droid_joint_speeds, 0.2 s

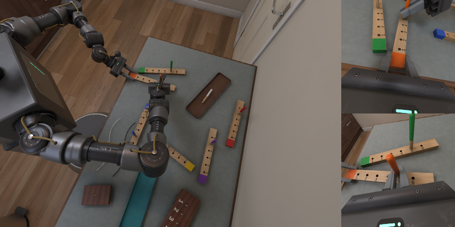R joints 90 47 -108 108 -17 -9 -91, 610 -146 42, 50 65 -57, 80 -60 0, 11. L joints 71 30 -92 124 -28 -45 -85, 500 -14 18, 52 -66 -55, -79 -61 0, 34. Torso joints 602. Base. Camera 346 -585 869, 23 28 -93, 83 -56 4

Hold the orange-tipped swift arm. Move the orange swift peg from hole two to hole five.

[-0.04, -0.01, -0.01, -0.03, 0.03, -0.01, -0.04, 1.00, 0.11, 0.00, -0.02, 0.04, -0.11, 0.03, 0.17, 1.00, -0.002, 0.000, 0.000, 0.00]
